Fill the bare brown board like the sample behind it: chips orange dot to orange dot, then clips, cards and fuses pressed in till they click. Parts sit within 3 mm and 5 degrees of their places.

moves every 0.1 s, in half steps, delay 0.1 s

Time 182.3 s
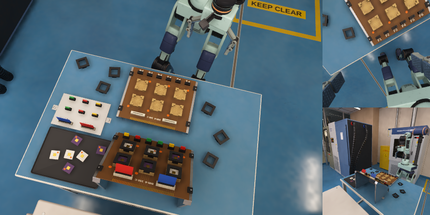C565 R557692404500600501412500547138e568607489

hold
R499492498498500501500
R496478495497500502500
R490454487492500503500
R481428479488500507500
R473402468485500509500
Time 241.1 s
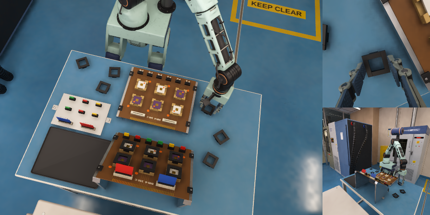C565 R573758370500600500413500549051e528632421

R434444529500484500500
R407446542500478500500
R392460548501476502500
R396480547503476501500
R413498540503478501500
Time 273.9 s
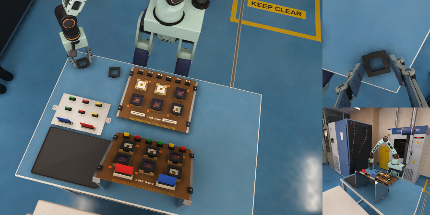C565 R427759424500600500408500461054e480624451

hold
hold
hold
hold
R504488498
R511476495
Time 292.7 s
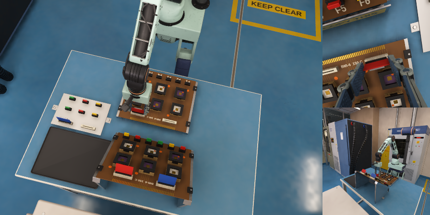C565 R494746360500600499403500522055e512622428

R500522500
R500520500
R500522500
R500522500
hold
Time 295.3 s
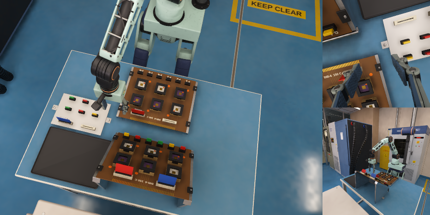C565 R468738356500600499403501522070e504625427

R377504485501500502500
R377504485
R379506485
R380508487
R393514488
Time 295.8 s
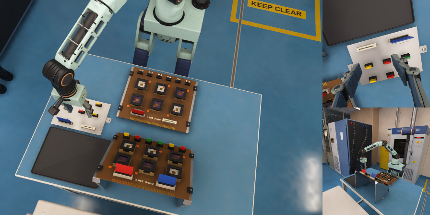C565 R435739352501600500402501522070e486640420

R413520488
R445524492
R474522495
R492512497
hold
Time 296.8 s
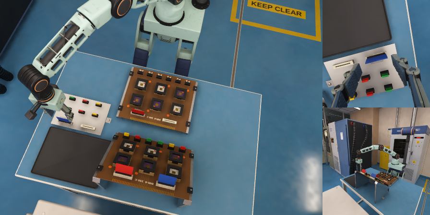C565 R418745350500600499403500522070e475657415

R499536498
R500536500
R500528500
R500518500
R500508500
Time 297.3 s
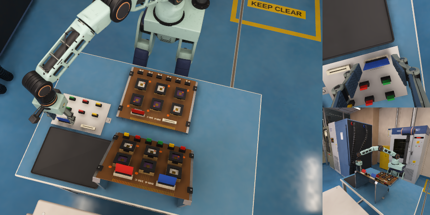C565 R418753350500600500403500522070e474660414

hold
hold
hold
R500500500500500500476
hold
hold
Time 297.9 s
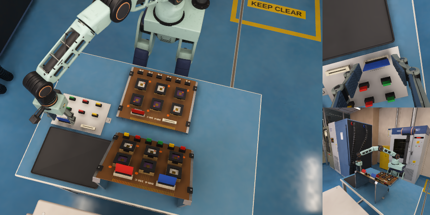C565 R418754350500600499403500522069e474660414

hold
hold
hold
hold
hold
R500486500
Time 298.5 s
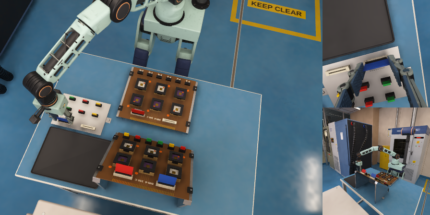C565 R418754350500600499403500522055e474660414

R502468499
R517444499
R539430501
R574432502
R605450502
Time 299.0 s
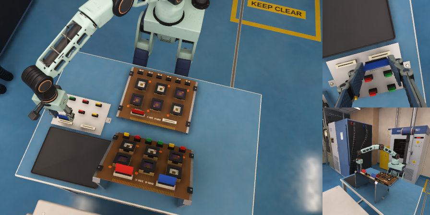C565 R422743350500600499403500522055e477653416

R626470500
R633484502
R631490503
R633492502
R633492502
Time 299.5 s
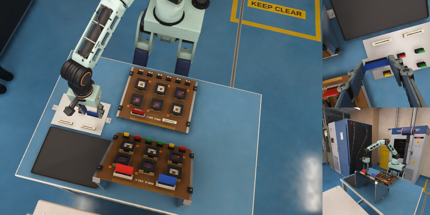C565 R454735350499600499403499522055e496632422

R633492502499500498500
R631490503
R633492502
R633492502
R633494502
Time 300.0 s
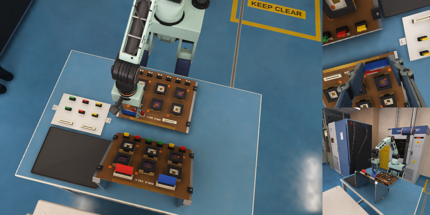C565 R490733351499600498403499523055e512623428

R631502503499500498500
R624516501
R601536499
R572554501
R539554499
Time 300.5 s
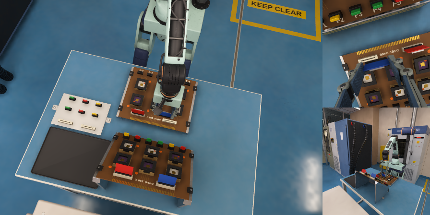C565 R523736352499600498403499523055e524621429

R515540500
R503520501
hold
hold
hold
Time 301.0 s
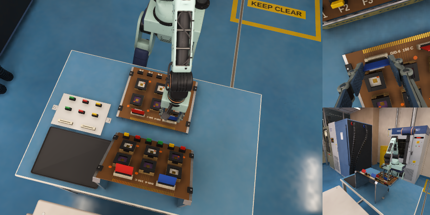C565 R528745352500600498403500522055e526623425

R499502498
R498506496
R499508498
R500510500
R500516500
R500522500
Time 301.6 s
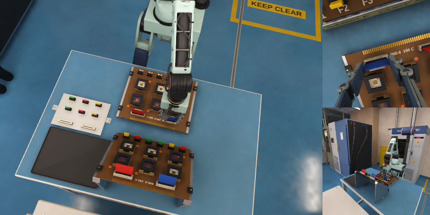C565 R528746352500600498403500523055e526624424

R500522500
R500522500
hold
hold
hold
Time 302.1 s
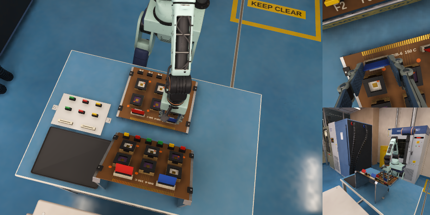C565 R528749352500600498403500522055e526625422

R500506500
R500500500
R500498500
R500494500
hold
hold
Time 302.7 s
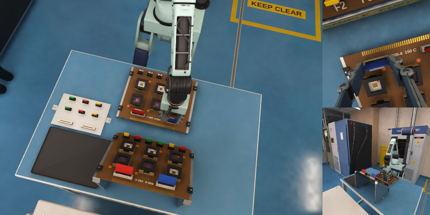C565 R528749352500600498403500522055e526625423

R500496500500500500515
hold
R500500500
R500500500
R500486500
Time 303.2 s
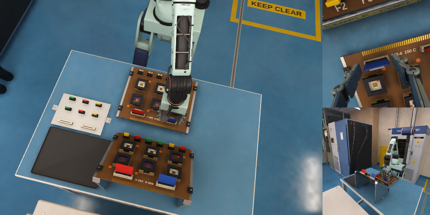C565 R528749352500600498403500522070e526625423

R498466501
R490442502
R475428502500500500463
R440434505
R404456509
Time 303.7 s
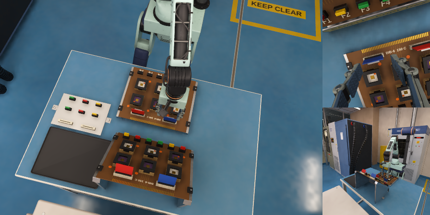C565 R524735352500600498403500522062e525621428

R376482510
R368500511
R366510512502500499500
R366514512
R363514513501500502500
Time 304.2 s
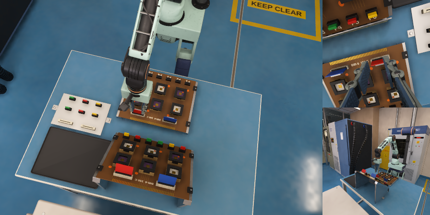C565 R491733355501600499403501522033e514621430

R367516513
R366522512501500502500
R373532511
R395552508501500502500
R427566506
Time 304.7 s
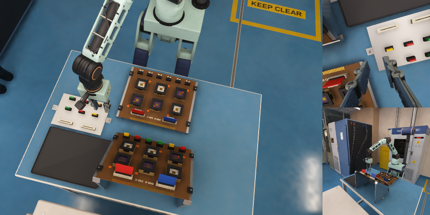C565 R456739358501600500403501522033e498629426

R460560503
R485540500
R499518498
R502506499
hold
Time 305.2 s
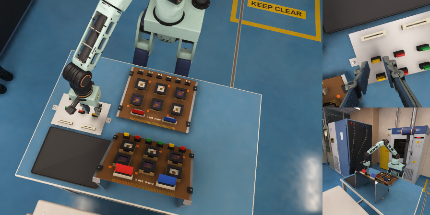C565 R448751358500600500402500522033e491636421

hold
hold
hold
R500514500
R502526499
R502530499
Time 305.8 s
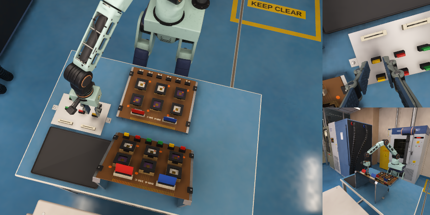C565 R448753358500600500403500522033e491636421

R500522500500500500500
R501516502
R500510500
hold
hold
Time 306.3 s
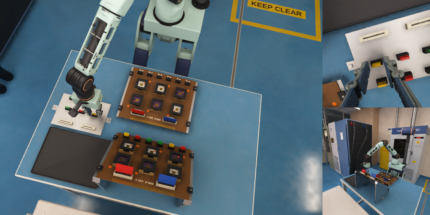C565 R448757358500600500403500522033e490639419

R500500500500500500477
hold
hold
hold
hold
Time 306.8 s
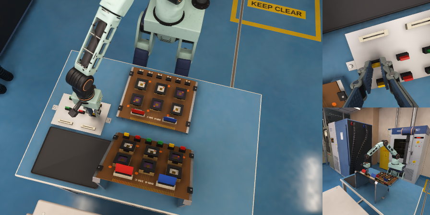C565 R448757358500600500403500522018e490639419

hold
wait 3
R500486500
R505472502
R524458512
R548452523
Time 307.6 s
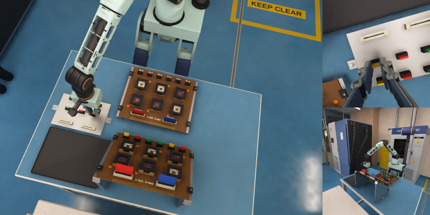C565 R449754358500600500403500522018e490637420

R580458536
R601472547
R613484553
R615490554
R615492554
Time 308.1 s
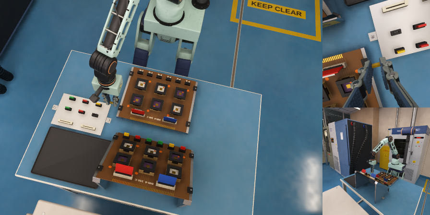C565 R471745369499600499403499522018e504622431

R618492555
R617492554
R617492554501500497500
R614492552
R615494554
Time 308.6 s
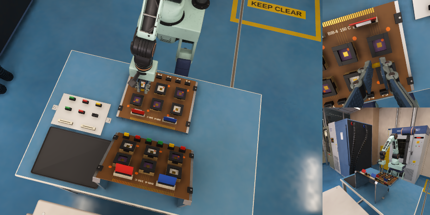C565 R502743384499600499403499522018e518612446

R615496554
R614500552
R603512546
R585526539
R552530522
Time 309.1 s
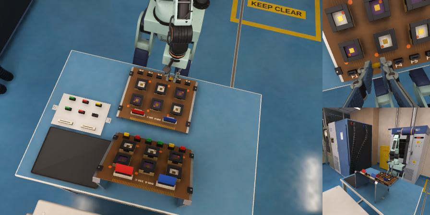C565 R532743398499600499403499522018e527609458

R523528510
R507518501
R502506499
hold
hold
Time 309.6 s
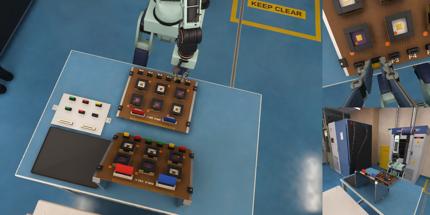C565 R539749401500600500403500522018e529609455

R497502499
R497504499
R500506500
R500510500
R500514500
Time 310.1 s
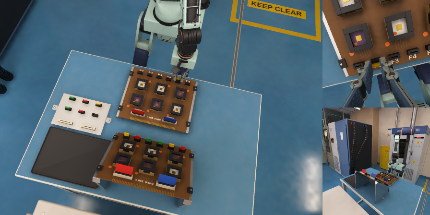C565 R539749401500600500403500522018e528610454

R500518500
R500518500
R500518500
hold
hold
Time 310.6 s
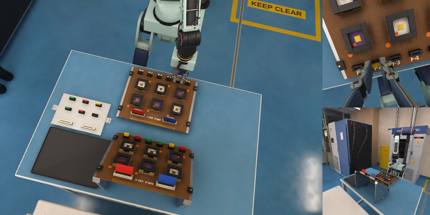C565 R539753401500600499403500522018e529610451

hold
R500504500
R500500500
R500498500
R500496500
hold
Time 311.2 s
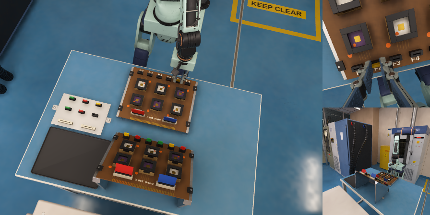C565 R539753401500600500403500522018e529611451

hold
R500496500498500501515
hold
R501500502500500500500
hold
hold
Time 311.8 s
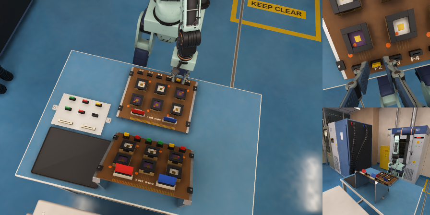C565 R539752401500600499403500522033e529610451

hold
R500492500
R500478500
R485466495
R460462486
R427468474
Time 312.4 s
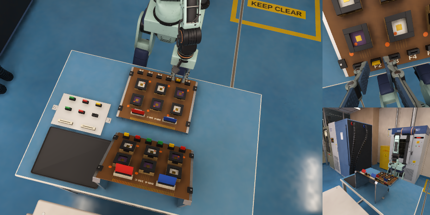C565 R538748401500600499403500522033e528609455

R397480465
R379492459
R371500455
R369504454
R369504454
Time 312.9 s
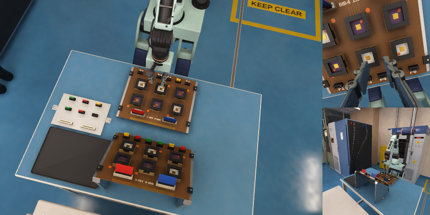C565 R511744392501600499403501522033e521610452

R370502456
R372502457
R371504455501500502500
R371506454
R379510457
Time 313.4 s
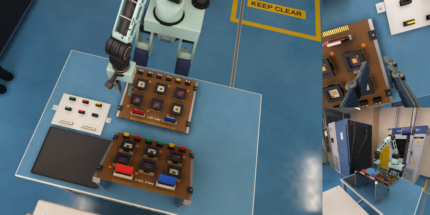C565 R476744379501600500403501522033e508618438

R392518462
R420524472
R455528484
R482522492
hold
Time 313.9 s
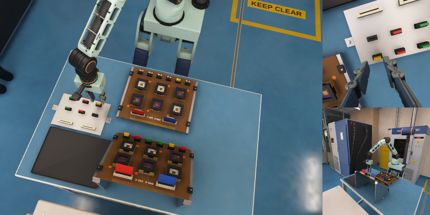C565 R451749371501600501403501522033e494629428

R501502497499500503500
hold
hold
hold
R501512502
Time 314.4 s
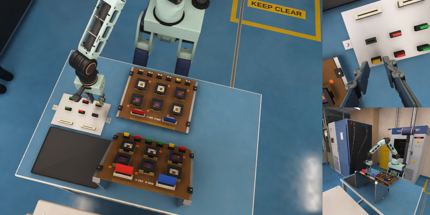C565 R451751370500600500403500522033e494629427

R501522502
R500526500
R500522500
R500516500
R500510500
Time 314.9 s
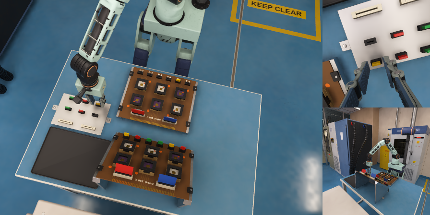C565 R451756370500600500403500522033e493631425

R500506500
hold
hold
R500500500500500500476
hold
